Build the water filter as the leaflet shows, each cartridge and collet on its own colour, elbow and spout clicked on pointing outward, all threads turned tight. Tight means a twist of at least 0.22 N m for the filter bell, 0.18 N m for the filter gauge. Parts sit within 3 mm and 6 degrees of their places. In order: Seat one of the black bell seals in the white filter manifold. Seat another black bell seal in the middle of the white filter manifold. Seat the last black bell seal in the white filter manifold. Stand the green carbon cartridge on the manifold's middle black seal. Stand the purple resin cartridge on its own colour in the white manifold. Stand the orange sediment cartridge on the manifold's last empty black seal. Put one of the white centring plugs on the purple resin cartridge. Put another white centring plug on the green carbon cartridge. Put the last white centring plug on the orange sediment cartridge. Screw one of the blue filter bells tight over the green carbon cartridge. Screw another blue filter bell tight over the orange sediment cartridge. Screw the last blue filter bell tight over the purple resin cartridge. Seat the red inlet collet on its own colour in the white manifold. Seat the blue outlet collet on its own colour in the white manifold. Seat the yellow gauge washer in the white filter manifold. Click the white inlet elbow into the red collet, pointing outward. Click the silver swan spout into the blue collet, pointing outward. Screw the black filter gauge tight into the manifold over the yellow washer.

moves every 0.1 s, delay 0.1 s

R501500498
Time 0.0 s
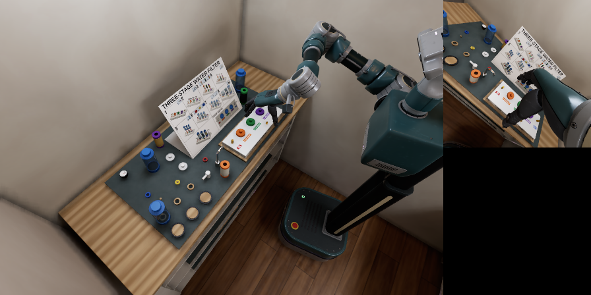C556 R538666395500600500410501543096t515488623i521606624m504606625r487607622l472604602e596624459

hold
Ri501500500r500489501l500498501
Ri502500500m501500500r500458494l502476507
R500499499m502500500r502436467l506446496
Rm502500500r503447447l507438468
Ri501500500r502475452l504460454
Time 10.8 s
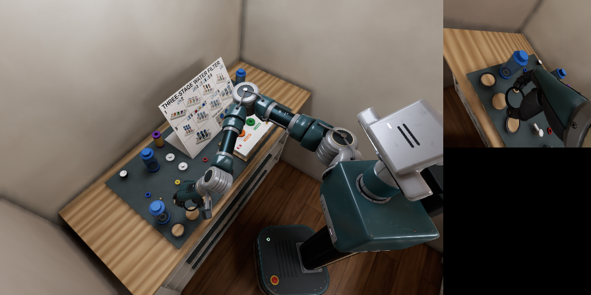C556 R472706330500600500401500515052t515511624i524578625m506580625r490540559l479540553e525646404

R518474546500509500500
R521487553500511500500
R522495555500511500500r500501499
R522499556500512499500
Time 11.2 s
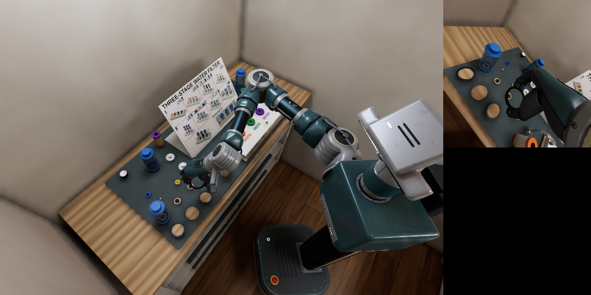C556 R479698350499600499404499528052t515511624i524578625m506580625r490541558l479541552e540644418

R522500556501511499500
R522500556501512500500
R523500555500511500500
R524500555500512500500
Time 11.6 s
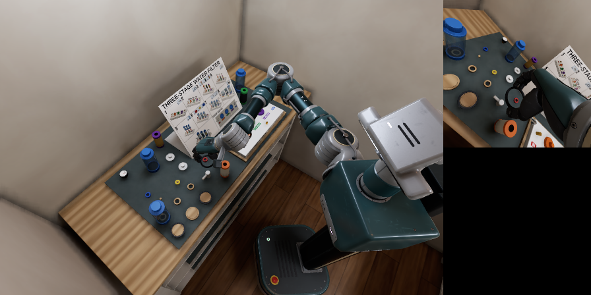C556 R487698370500600500409500542052t515511624i524578625m506580625r490542557l479541552e555645426

R525500554500512500500
R527500553501512500500
R529500552501511500500
R531500551501511500500e558504501
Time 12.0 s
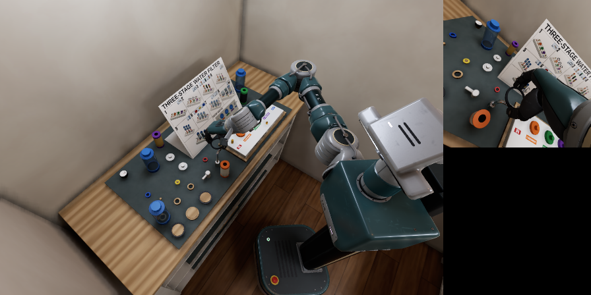C556 R497699392500600500417500556052t515511624i524578625m506580625r490542557l479541552e578647432

R533500551500512500500e558506497
R534500550500512500500e555507493
R535500549500512500500e555505491
R537499547500511500500e551504487
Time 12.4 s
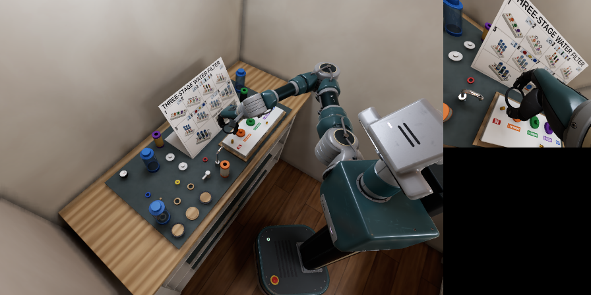C556 R509699413500600500427500568052t515511624i524578625m506580625r490542557l479541552e601649432

R538500546500512500500e549505485
R539500545501512500500e545505483
R540500545501512500500e541502482
R540500545500511500500e538500481
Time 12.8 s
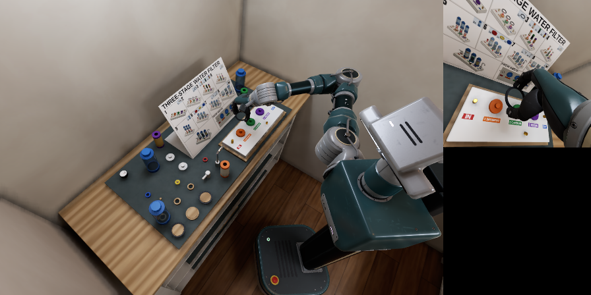C556 R525699432500600500439500579052t515511624i524578625m506580625r490542557l479541552e620651426

R541501545500511499500e535503481
R540501544500511500500e528501482
R538510542501511500500e523504484
R534522538501510500500e518503487
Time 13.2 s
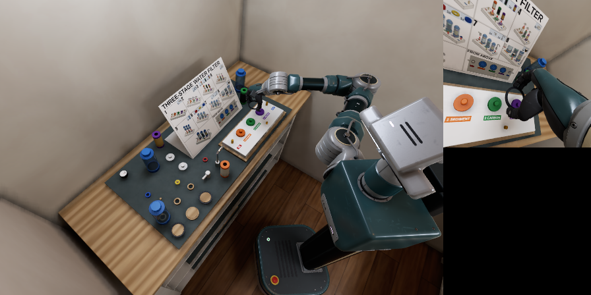C556 R541700450500600499452500587052t515511624i524578625m506580625r490542557l479541552e635651419

R526534530501508500500e512506491
R517543519500505500500e504508496
R508540509500503500500e498511500
R502530502
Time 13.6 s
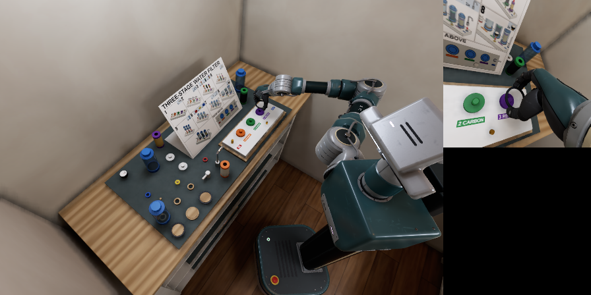C556 R551714461499600500460500592052t515511624i524578625m506580625r490542557l479541552e640653415

R499517499
hold
hold
hold
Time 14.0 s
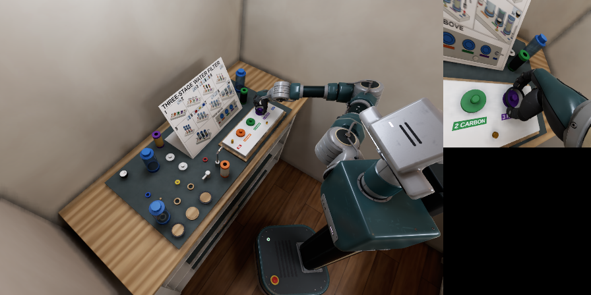C556 R551720461500600500461500592052t515511624i524578625m506580625r490542557l479541552e640655415

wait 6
R499500499
R498500499
hold
hold
hold
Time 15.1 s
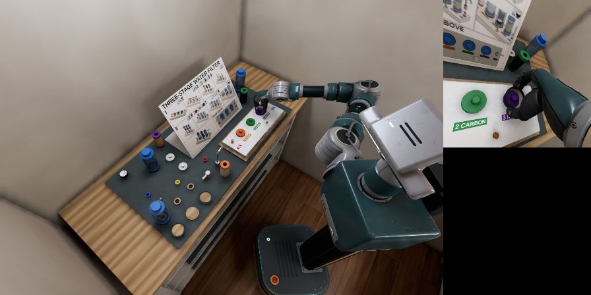C556 R550720461500600500461500592052t515511624i524578625m506580625r490542557l479541552e639655415

R499504499
R499509499
R499511500
R499509500
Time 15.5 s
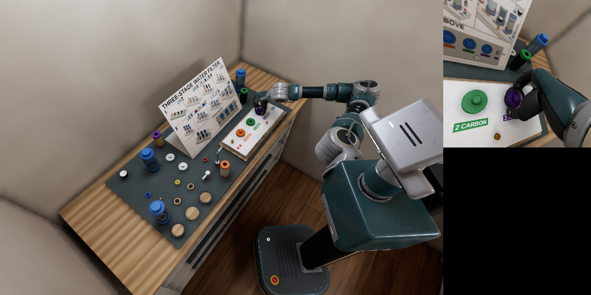C556 R550722461500600500461500592052t515511624i524578625m506580625r490542557l479541552e639656416

R499505499
hold
hold
hold
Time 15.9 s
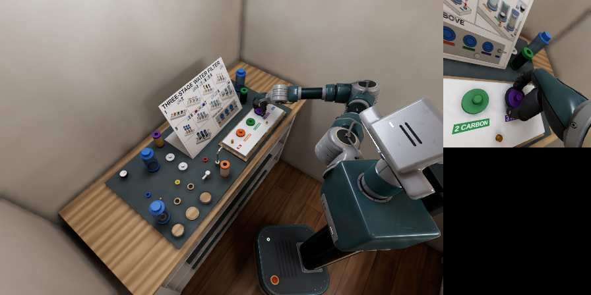C556 R550724461500600500461500592052t515511624i524578625m506580625r490542557l479541552e638656416

hold
R501500499500500501500e502504498
R501500498499500502500e505505496
R501500498
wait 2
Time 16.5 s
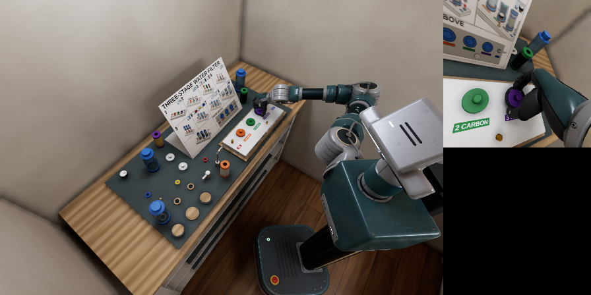C556 R550724461498600499461500592052t516512624i524578625m506581625r490542557l479541552e639657415

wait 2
Rt500504500i499498500m500498500
Rt500499500i500499500m500499500
Ri500501500m500501500
Rt500498500i500502500m500502500
Rt500498500i500502500m500502500
R500499499t500498500i500502500m500502500
Rt500499500
Ri500503500r500500502l500499502
R500496499r500498503l500500503
R502488500501500499500t500501500r500499506l500499503
